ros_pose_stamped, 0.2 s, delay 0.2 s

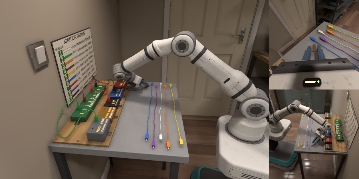R 616 -149 882, -43 -70 -58, -86 52 1, 22. Base. Camera 279 785 1350, 36 -81 -46, -92 -39 -4
pose: {position: {x: 0.6160, y: -0.1490, z: 0.8820}, orientation: {x: 0.437, y: -0.772, z: 0.224, w: 0.403}}
gripper: {position: 0.0215}
base: {forward: 0.0000, left: 0.0000, turn_left: 0.000}

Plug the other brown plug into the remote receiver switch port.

pose: {position: {x: 0.6115, y: -0.1578, z: 0.8624}, orientation: {x: 0.439, y: -0.771, z: 0.225, w: 0.403}}
base: {forward: 0.0001, left: 0.0000, turn_left: 0.000}
